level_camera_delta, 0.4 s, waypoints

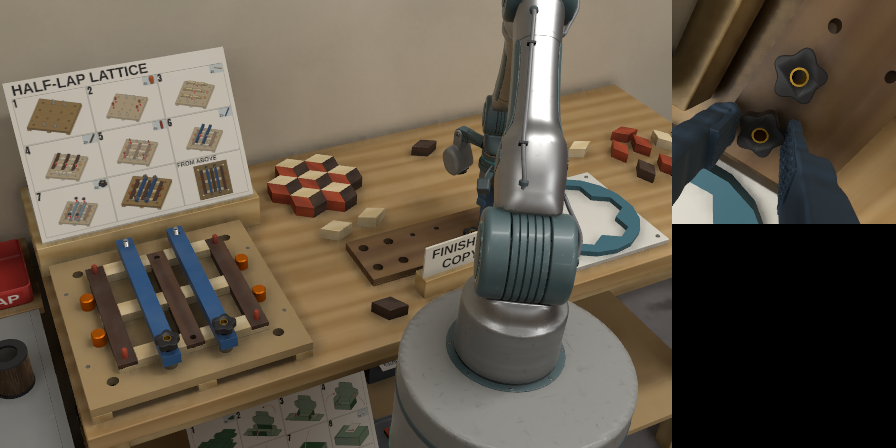R 337 1040 1388, 0 100 0, -71 0 70, 39. Base. Camera 1077, 1 60 80, 100 -2 0

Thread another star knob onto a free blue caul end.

R498478500500501500490 B500501500
